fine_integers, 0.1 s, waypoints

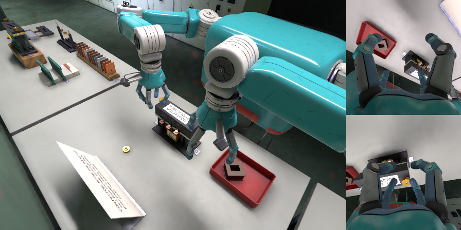R 409 -139 167, -1 -1 -100, -77 -64 1, 45, tips 0 -29 122, 29 0 123, 0 29 123, -29 0 123. L 423 130 227, 0 0 -100, 100 1 0, 112, tips 0 63 123, 62 0 124, 0 -62 123, -62 0 123. Base. Camera 670 288 588, -45 -55 -70, -79 61 3
40901,-13912,16709,28313,-13362,-96,4498,0,-2917,12248,2917,0,12266,0,2921,12268,-2917,0,12293,42267,13028,22697,22117,22294,18,11157,0,6260,12308,6236,0,12361,0,-6237,12313,-6174,0,12346,0,0,0

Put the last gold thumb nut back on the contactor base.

45610,-13460,13364,20705,-23418,30,4513,0,-2845,12236,2880,0,12260,0,2874,12257,-3016,0,12287,42313,12954,22663,22016,22392,59,10999,0,6216,12308,6239,0,12357,0,-6231,12310,-6222,0,12302,-1,4,-4
